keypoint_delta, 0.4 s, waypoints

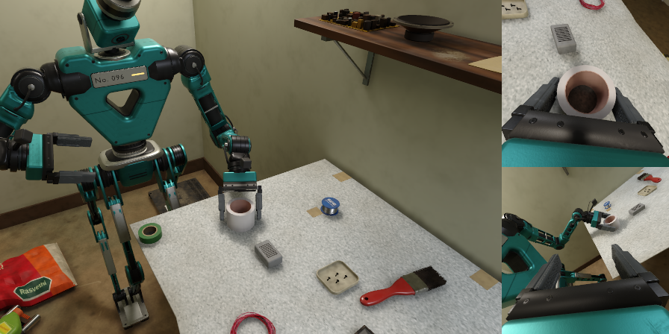R -383 449 708, 83 33 45, 31 39 -86, 94. L -22 664 754, 4 66 -75, -100 0 -5, 94. Camera 694, 1 55 83, 100 -1 0

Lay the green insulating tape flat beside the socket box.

R549581548539586419458531391 L496401569
